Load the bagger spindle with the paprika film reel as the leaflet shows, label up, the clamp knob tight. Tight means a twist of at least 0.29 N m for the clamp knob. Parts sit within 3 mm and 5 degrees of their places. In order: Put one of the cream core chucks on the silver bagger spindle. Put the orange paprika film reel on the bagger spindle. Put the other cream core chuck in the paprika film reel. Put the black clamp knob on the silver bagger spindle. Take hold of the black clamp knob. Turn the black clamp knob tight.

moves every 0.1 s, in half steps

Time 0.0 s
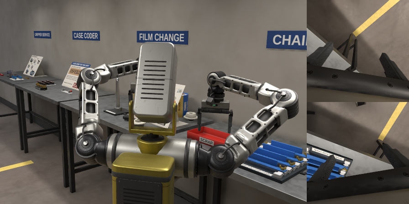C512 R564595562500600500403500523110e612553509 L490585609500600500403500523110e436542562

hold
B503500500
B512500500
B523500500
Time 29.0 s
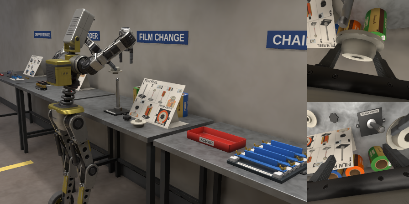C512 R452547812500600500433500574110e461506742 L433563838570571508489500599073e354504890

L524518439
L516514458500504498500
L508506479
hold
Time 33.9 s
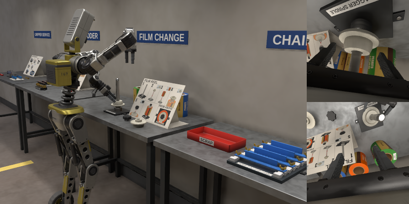C512 R460549817500600500446500584060e462506745 L429618827570571504493500600097e383541885

R567518543500564500500e500496540 L444436522499494506500
R569522543500572500500e498494542 L451432549499486514500
R567524542500576498500e500498544 L460438562498482520500
R567528542500578498500e503504546 L468446566497478526500
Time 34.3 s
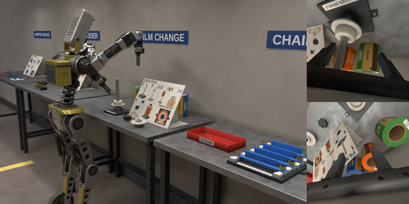C512 R475554827500600499498501600060e462506755 L419604838561579510483500599097e372526891

R565534542502578498500e503508548 L473450567495476529500
R562536540502576500500e501512550 L475450567493474527500
R560540538500576500500 L475450567491474527500
R558544536500576498500 L477450567489474527500
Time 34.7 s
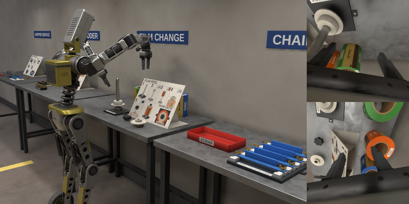C512 R489562835499600499553501585060e463509767 L413593853541590515465500594097e354513896

R554550535502576498500e513538547 L476450565488476525500
R552556533502576498500 L476450565488476525500
R547562529500576500500 L476450565487474525500
R541566528500576500500e506550544 L476452565487474525500
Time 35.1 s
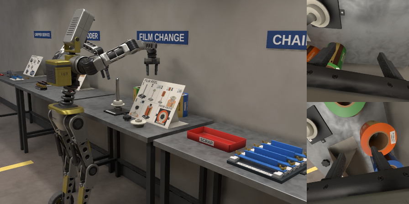C512 R500575842499600500591501542060e465518778 L408582867521597512447501585097e340511900

R534570523500576498500e508552535 L476452565484476524500
R530574517500574498500e503546530 L478450563484476524500
R522576514502566500500e504544524 L480452562486478522500
R515576511502556500500e507548513 L482454558488482517500
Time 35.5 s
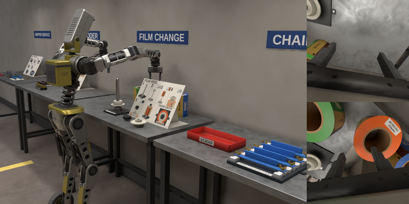C512 R505591845499600500600501490060e466529785 L403572881503600502434500575097e334511901

R509566505500538498500 L487462550491488511500
R504548504500520498500 L492472537496494504500
R500524502 L494486519
R500506500500502500500
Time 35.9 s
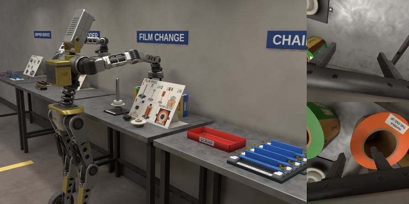C512 R506600846500600500597500476060e467535786 L402566887500600499431501572097e331512902

L500500502
hold
R500502500
R500510498
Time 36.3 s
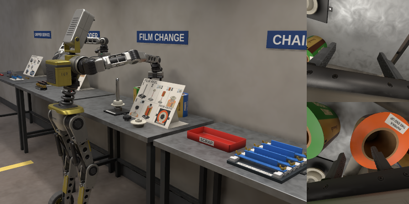C512 R506600846500600500597500476060e467535787 L402566887500600499431500572097e331512902

R500520498
R500530498
R500534500
R500534500
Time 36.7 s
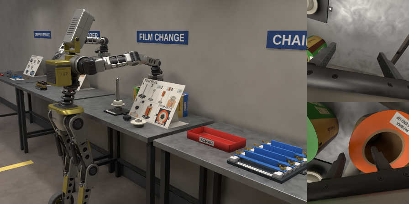C512 R506606846500600500597500476060e467538787 L402566887500600499431500572097e331512902

R500534500
R500528500
R500520500
R500512500
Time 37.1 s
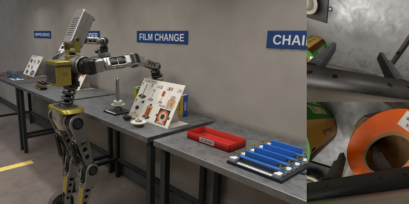C512 R506612846500600500597500476060e467541787 L402566887500600499431500572097e331512902

R500506500
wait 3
R500500500500500500460
R500500500500500500460
R500500500500500500460
hold
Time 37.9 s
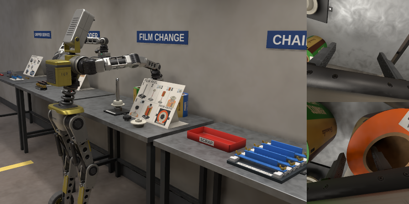C512 R506612846500600500597500476048e467541787 L402566887500600499431500572097e331512902

hold
R500500500500500500467
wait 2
R500490500
R500472500
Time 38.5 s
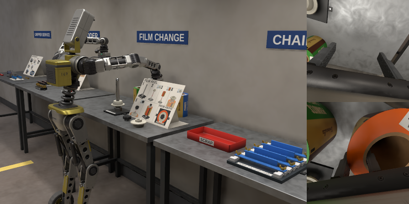C512 R506612846500600500597500476033e467541787 L402567888500600499431500572097e331512902

R500442500502496500500
R500410502502488496500
R498390498501472492500
R493372491499450494500
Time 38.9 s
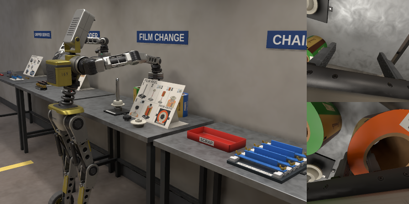C512 R505599845497600501599503487033e467535785 L402566888500600499431500572097e331512902

R492372483499434494500 L498500498
R492380481501426494500
R488388481501422494500
R488390481503424494500
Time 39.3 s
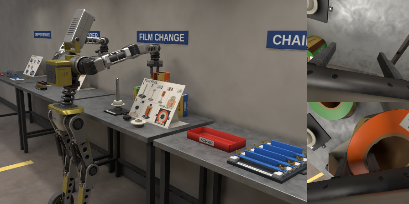C512 R503575841497600499591503541033e466524780 L402567887500600499431500572097e331512902

R486392483503424494500e488452479
R481396488504422496500e485458487
R473402493504422496500e483460490
R467410495506424495500e484462485
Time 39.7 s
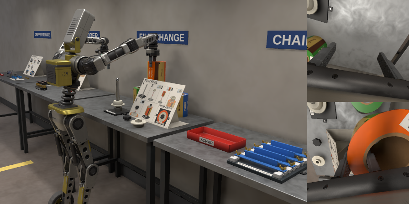C512 R499555838498600498552503585033e464516778 L402567887500600499431500572097e331512902

R461420496506424497500e484466482
R453430497506422497500e488470479
R446442499506422497500e492474477
R440454500506424499500e495478472
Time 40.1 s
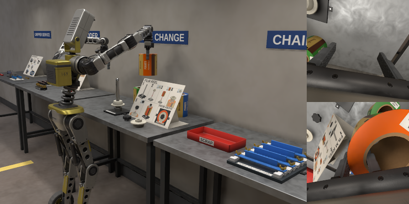C512 R489542837500600498494502600033e461510776 L402567887499600499431500572097e331512902

R436466498506424499500e499484470
R434476499506424501500e501490470
R431484497504424504500e501494472
R429492495504424504500e505500473
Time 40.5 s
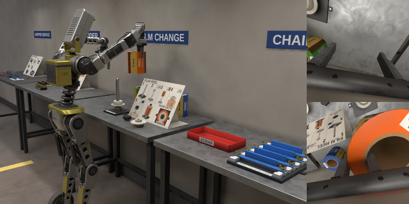C512 R475539837501600498439502580033e461507771 L402567887500600499431500572097e331512902

R427498491504424504500e507504473
R424502486504424504500e509506473
R421504478502430504500e509506471
R422506466503442506500e511508467
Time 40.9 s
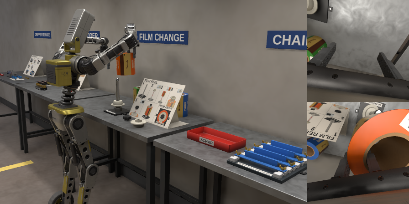C512 R459541834503600499406503533033e463508766 L402567887500600499431500572097e331512902

R434504460503460506500e510508465
R452500463501478506500e507504469
R471496475e504502479
R487494491501500508500e501502490
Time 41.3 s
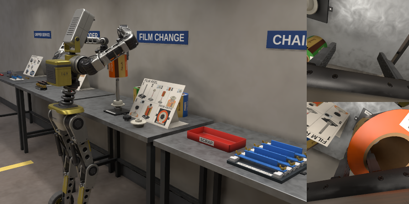C512 R448543826503600499401503513033e464509760 L402566887500600499431500572097e331512902

Re502502496
hold
R498490498
R496496498501500508500
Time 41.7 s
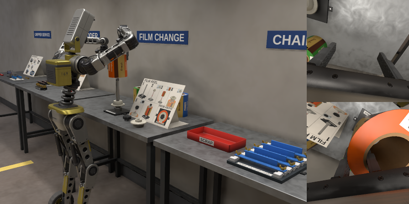C512 R448544826502600500401502513033e464509759 L402567887500600499431500572097e331512902

R496508498
R498524498501500508500
R498540498499502508500
R496560498499500510500e514526495
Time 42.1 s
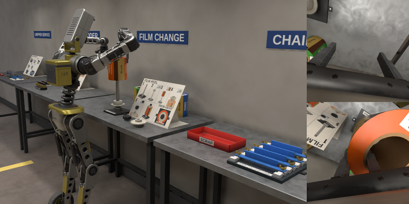C512 R448551826500600499401500514033e466513758 L402567887500600499431500572097e331512902

R496576498e515532492
R496586498e518538496
R498588498499500508500e518540498
R498582498e514536501
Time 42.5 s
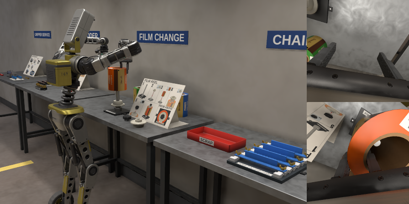C512 R448571826499600499401499513033e470520757 L402566887500600499431500572097e331512902

R496572498
R496556498
R496542498
R496530500
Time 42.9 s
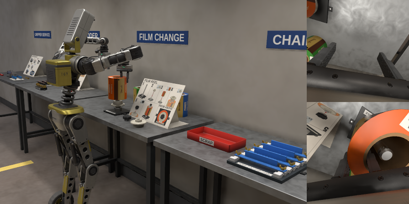C512 R448586826498600499401498513033e472527758 L402567887500600499431500572097e331512902

R496524500
R498520500
R498516498
R496514498
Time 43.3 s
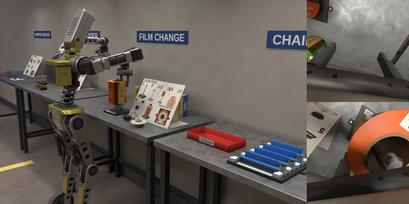C512 R448593826498600499401498513033e473530759 L402567887500600499431500572097e331512902

R496510498
R496506498
R496504500e500500500
R496500500
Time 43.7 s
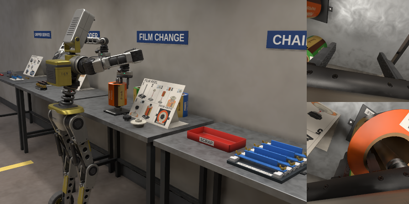C512 R448597826498600499401499513033e473531759 L402566887500600499431500572097e331512902

hold
hold
hold
R500490500500500504500
hold
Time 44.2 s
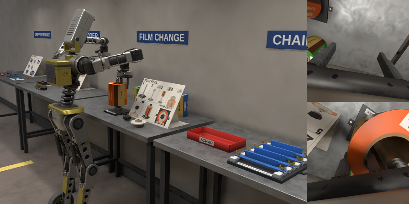C512 R448597826498600498401499513033e473531760 L402567887500600499431500572097e331512902

hold
R498490500501500506500
R498500500500500500512
hold
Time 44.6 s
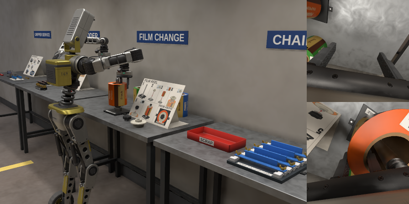C512 R448596826500600498401500513045e473530760 L402566887500600499431500572097e331512902

hold
hold
hold
hold
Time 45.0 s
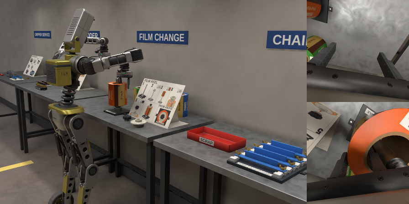C512 R448596826499600498401499513045e473531760 L402567887500600499431500572097e331512902

R498486498500500502500
R496466498
R498442498502500502500
R500424498
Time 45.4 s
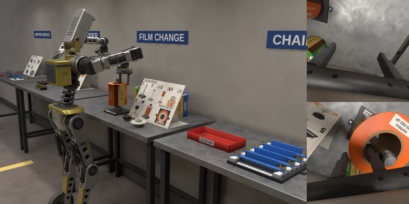C512 R448587826498600500401498513045e473528758 L402567887500600499431500572097e331512902

R505418487500502500500
R509428473498504500500e491470469
R518470442498512500500e496490438
R528512417500520500525e499518410
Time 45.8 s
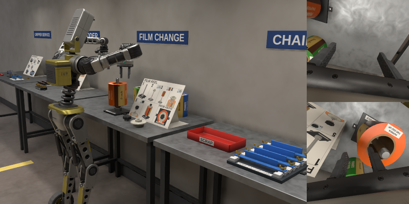C512 R450577816498600499402498520045e471523750 L402566888500600499431500572097e331512902

R533534406500528500500
R533540406500534500500
R531542408500536500500
R529544409498536500500
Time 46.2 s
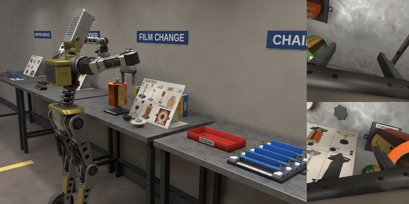C512 R457585796497600501410497544070e469533727 L402567887500600499431500572097e331512902

R529546409498536498500
R531546410500536498500
R531546410500536500500
R529548411498536500500
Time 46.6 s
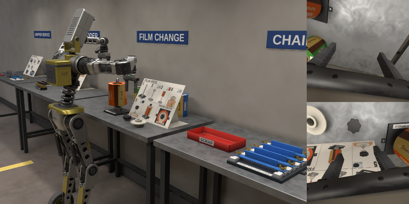C512 R464596776498600501426497567070e458545706 L402566887500600499431500572097e331512902

R529550413498536498500
R529550413500536498500e425546439
R529550413500536500500e424544445
R530552415500536500500
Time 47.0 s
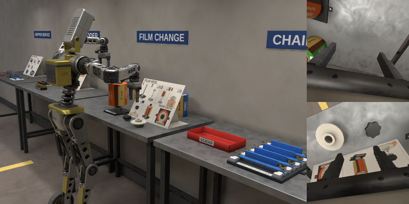C512 R470607757498600502447497585070e442555692 L402566887500600499431500572097e331511902

R530556417498536498500
R528558419498534498500
R525558427500528498500e452516481
R520554438500520498500e462512486
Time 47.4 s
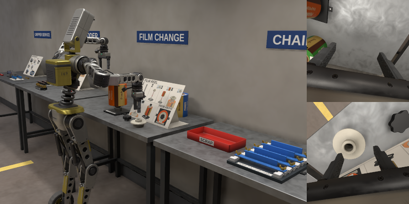C512 R476620740500600502468498595070e429559686 L402567887500600499431500572097e331511902

R514546458500512498500e477510492
R510538475500506500500
R505520489
hold
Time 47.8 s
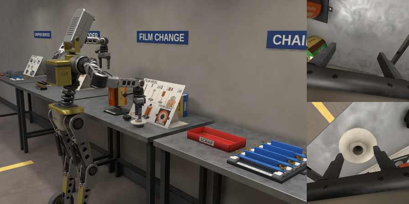C512 R478626735500600502472498596070e426560685 L402566887500600499431500572097e331512902

hold
hold
R502508502
R502516502498500498500
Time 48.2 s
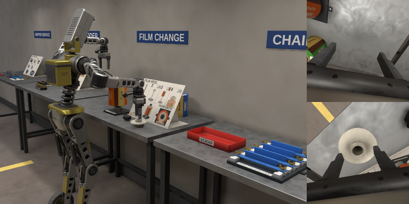C512 R478627735500600502472498596070e426560685 L402566887500600499431500572097e331512902

R502522500
R500524502498500500500
R500522500
R502518500
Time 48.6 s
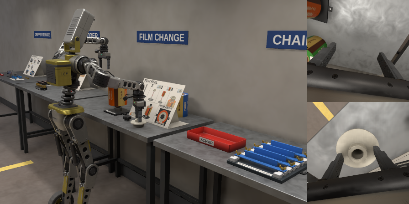C512 R478632735500600500472500596070e429559686 L402566887500600499431500572097e331511902

R500512500e508486501
R500508500e508484501
hold
hold
hold
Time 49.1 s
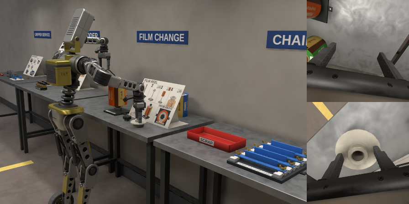C512 R478634735500600500472500596070e430557686 L402566887500600499431500572097e331511902

R500500500500500500460
R500500500500500500460
R500500500500500500460
R500500500500500500490
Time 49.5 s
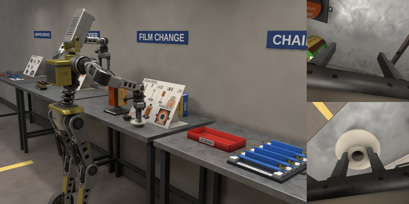C512 R478634735500600500472500596043e430557686 L402566887500600499431500572097e331511902

R500490500500500500490
R500472500500500500490
R497450506
R493430515e492502497
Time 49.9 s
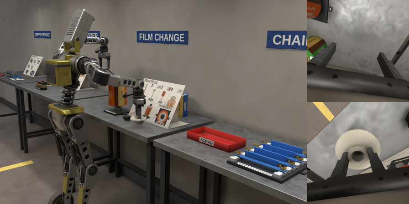C512 R478626736500600500472500596043e428556686 L402566887500600499431500572097e331511902

R487418527e498506500
R480414544e513500505
R476414557e527494509
R470418563e540494518
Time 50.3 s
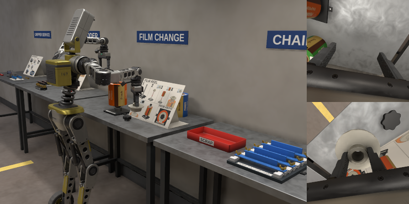C512 R473608746500600500472500596043e431557686 L402566887500600499431500572097e331512902

R469422568e551488525
R467426570500500500500e557482528
R465430574e566476540
R465432576
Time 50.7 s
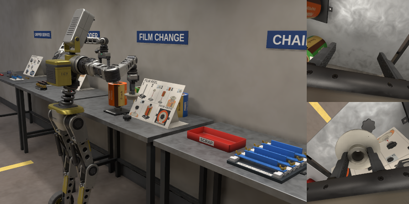C512 R466592762501600500472500596043e443553693 L402566887500600499431500572097e331512902

R464434578
R464438578
R462442580
R462444584
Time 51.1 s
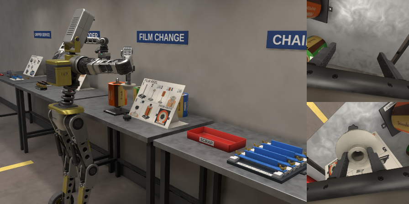C512 R458578779501600500472501596043e458543707 L402566887500600500431500572097e331512902

R461446586e551436589
R461450588e542436594
R459454589e532440599
R457460591e522442602
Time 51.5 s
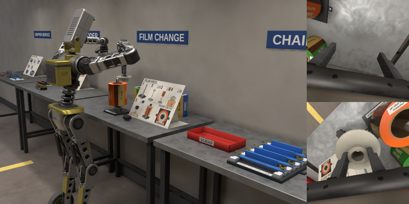C512 R449568798500600499472501596043e468530728 L402566887500600500431500572097e331511902

R457468593e512446603
R457476595e505454606
R457486591e498464601
R460498584e493474591
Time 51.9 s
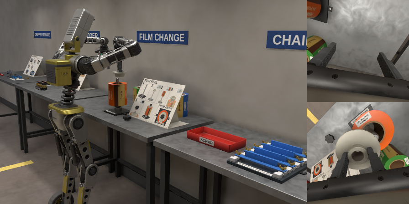C512 R439564818500600499472501596043e470519751 L402567887500600499431500572097e331511902

R469508569e492486575
R477512551e492492555
R487510531
hold
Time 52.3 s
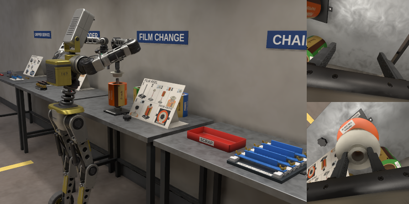C512 R435566828500600500472500596043e468517764 L402566887500600499431500572097e331511902

hold
hold
R500498500
hold
R500504500
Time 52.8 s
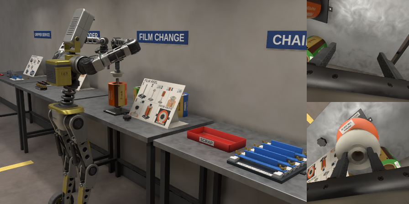C512 R435566828500600500472500596043e468517764 L402566887500600499431500572097e331511902

R500508498
R500512498
R498516500
R498520500
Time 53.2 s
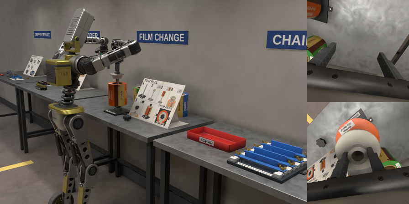C512 R435569828500600500472500596043e469518764 L402566887500600499431500572097e331511902

R500522500
R502528500
R500534500
R500536500
